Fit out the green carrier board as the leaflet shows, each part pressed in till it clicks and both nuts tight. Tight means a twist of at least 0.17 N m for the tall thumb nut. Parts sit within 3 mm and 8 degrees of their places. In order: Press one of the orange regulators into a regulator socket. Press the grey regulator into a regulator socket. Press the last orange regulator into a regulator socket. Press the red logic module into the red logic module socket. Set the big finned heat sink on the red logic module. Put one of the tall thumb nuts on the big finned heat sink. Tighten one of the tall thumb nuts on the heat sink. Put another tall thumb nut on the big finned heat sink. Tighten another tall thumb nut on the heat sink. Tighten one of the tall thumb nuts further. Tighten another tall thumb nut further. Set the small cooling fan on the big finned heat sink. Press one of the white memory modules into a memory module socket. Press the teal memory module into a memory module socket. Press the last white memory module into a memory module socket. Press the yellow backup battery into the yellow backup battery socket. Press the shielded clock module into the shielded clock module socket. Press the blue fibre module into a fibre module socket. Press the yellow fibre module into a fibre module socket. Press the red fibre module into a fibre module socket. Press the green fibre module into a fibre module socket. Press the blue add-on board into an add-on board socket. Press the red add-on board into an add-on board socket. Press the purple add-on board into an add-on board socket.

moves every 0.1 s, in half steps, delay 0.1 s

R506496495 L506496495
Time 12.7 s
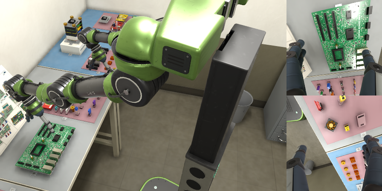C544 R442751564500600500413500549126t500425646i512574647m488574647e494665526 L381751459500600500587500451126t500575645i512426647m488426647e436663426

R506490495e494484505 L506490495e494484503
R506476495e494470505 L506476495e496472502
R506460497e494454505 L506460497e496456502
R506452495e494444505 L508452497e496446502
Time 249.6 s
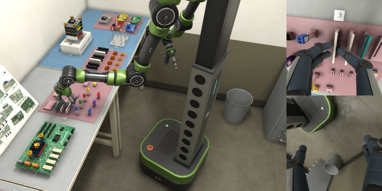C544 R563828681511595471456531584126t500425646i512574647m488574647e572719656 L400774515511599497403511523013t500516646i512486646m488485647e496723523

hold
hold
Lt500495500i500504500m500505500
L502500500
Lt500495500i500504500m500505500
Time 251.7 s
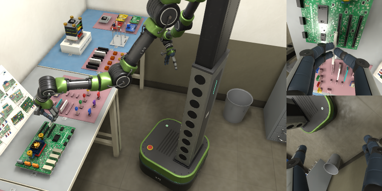C544 R563828681511595471456531584126t500425646i512574647m488574647e572719656 L388760474515599497404515523000t500507643i512492646m488492646e477711507

L495530468498500500500
L499522490
hold
hold
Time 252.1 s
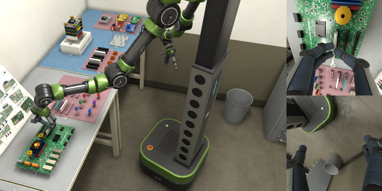C544 R563828681511595471456531584126t500425646i512574647m488574647e572719656 L386765468516599497404516523000t500507643i512492646m488492646e473707502

hold
L504500502498502502500
L502502502498504502500
L502502502
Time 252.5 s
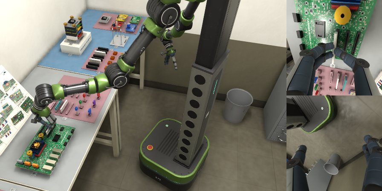C544 R563828681511595471456531584126t500425646i512574647m488574647e572719656 L386765468515599496404516523000t500507643i512492646m488492646e473708502

L502502500
L502506500
L502510500t500468477i500529482m500530481
L502512500
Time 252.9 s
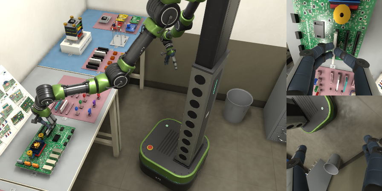C544 R563828681511595471456531584126t500425646i512574647m488574647e572719656 L386766468515599495404515524000t500507643i512492646m488492646e474708503

L502510500
L504510502
L502512502
hold
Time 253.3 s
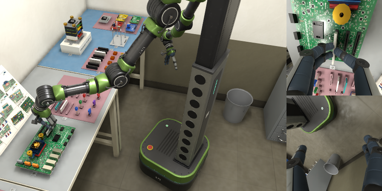C544 R563828681511595471456531584126t500425646i512574647m488574647e572719656 L386767468514599495404515524000t500507643i512492646m488492646e474708503

hold
hold
L504518500
L504526500
L504534502t500468479
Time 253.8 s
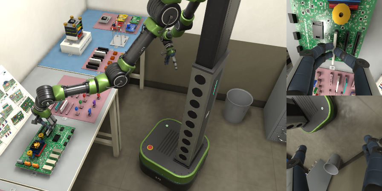C544 R563828681511595471456531584126t500425646i512574647m488574647e572719656 L386767468514599495404515524000t500507643i512492646m488492646e473708502

L504540502t500467476i500528483m500529483
L504542502
L504542502
hold
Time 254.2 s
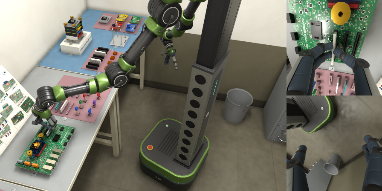C544 R564828682511595470456531584126t500425646i512574647m488574647e572719657 L386769468514599495404514524000t500506642i512491645m488491645e473707502

hold
hold
L506524499t500483490i500516493m500516493
L506510499t500501500i500501500m500501500
L506502499t500502500i500499500m500499500
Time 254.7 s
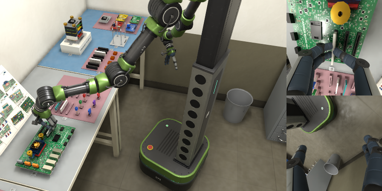C544 R563828682511595471456531584126t500425646i512574647m488574647e572719656 L386769468514599495404515524000t500506642i512490645m488490645e473707502

L506492501t500502500i500498500m500498500
L506474501
L505456508
L503450534500500502500
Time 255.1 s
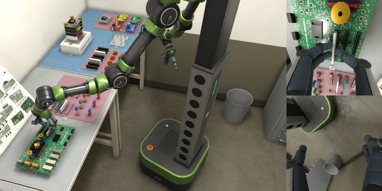C544 R563828681512595471456531584126t500425646i512574647m488574647e572719656 L386767469515599495404515524004t500509642i512488645m488488646e474708503

L498456568t500502501m500499500
L496472609500498502500t500505502i500499501m500498501
L492488637502498502500t500506503i500498501
L492504655m500498501
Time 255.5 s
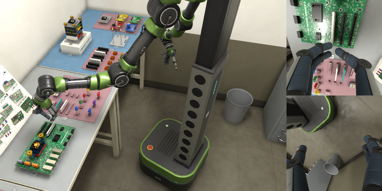C544 R563828681511595471456531584126t500425646i512574647m488574647e572719656 L386760482513599495404514524007t500512644i512487646m488487646e476711507

L492516657502500502500t500503501
L493528645502500502500
L493536625502498504500
L496544591
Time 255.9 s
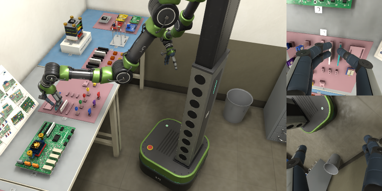C544 R563828681512595471456531584126t500425646i512574647m488574647e572719656 L384764508513599496404513524012t500515645i512486646m488486647e479714518

L497548558
L501546530
L501540512
L502524502
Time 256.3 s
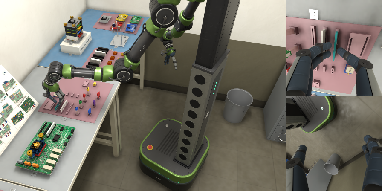C544 R563828681511595471456531584126t500425646i512574647m488574647e572719656 L383772519512599497403512523012t500515645i512486646m488486647e480716523

hold
hold
hold
L502500500t500497500i500503500m500504500
Lt500496500i500504500m500505500
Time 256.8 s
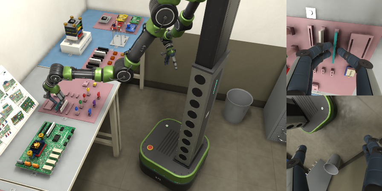C544 R563828681511595471456531584126t500425646i512574647m488574647e572719656 L383774519512599497403512523012t500515645i512486646m488486647e480716523

Lm500505500
L502500500500502502500t500496501i500504501m500505500
Lt500496501i500504501m500505500
Lt500498500i500505500m500501500
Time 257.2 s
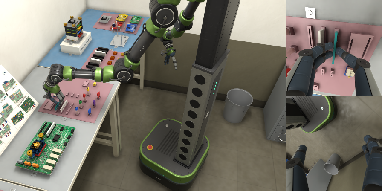C544 R563828681511595471456531584126t500425646i512574647m488574647e572719656 L383774519511599497403511524003t500511646i512490647m488491647e480716523

Lt500493496i500506497m500506497
L502494498t500478487i500517491m500518491
L501478492t500466477i500526484m500528484
L500458482t500464474i500529482m500531481
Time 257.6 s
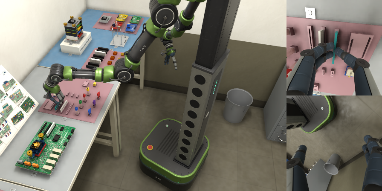C544 R563828681511595471456531584126t500425646i512574647m488574647e572719656 L383774519511599497404511524000t500509644i512492646m488493646e481716523

L499444448500500498500
L498438410t500466475i500529482
L494442370500498496500
L492450350500498496500
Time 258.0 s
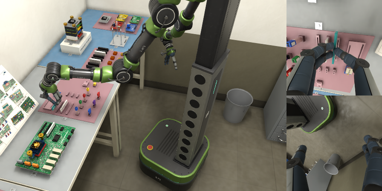C544 R563828681511595471456531584126t500425646i512574647m488574647e572719656 L383765509512599497404512524000t500508644i512493646m488493646e479715520

L492464342499500494500
L494478348
L496496368498500496500
L498512394
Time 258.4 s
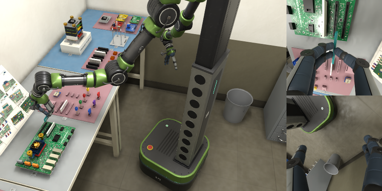C544 R563828681511595471456531584126t500425646i512574647m488574647e572719656 L381759482515599497404515524000t500508644i512493646m488493646e472708509

L498526434
L501530468
L501522490
hold
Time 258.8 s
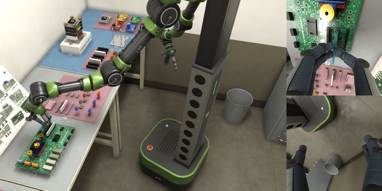C544 R563828681511595471456531584126t500425646i512574647m488574647e572719656 L380764470515599497404516523000t500508644i512493646m488493646e468703502

Lt500467476i500530481m500531480
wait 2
L504500500502500502500
L504502500504500504500
hold
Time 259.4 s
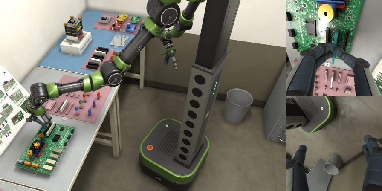C544 R563828681511595471456531584126t500425646i512574647m488574647e572719656 L380765470515599496404515523000t500508644i512493646m488493646e468703502

L502502502
L502506502
L502510502
L502510500
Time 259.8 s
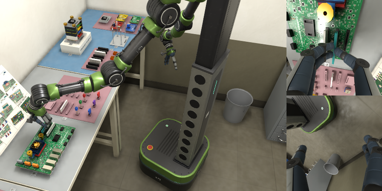C544 R563828681511595471456531584126t500425646i512574647m488574647e572719656 L380766470514599498404514523000t500508644i512493646m488493646e469704502

L502510500
L502510500
L502510500t500467477
hold
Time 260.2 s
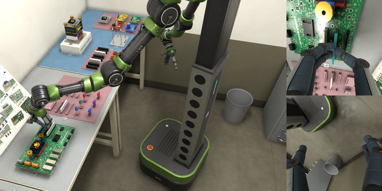C544 R563828681511595471456531584126t500425646i512574647m488574647e572719656 L380767470514599498404514523000t500507644i512493646m488493646e468703501

hold
L504518500
L504526500
L504532500
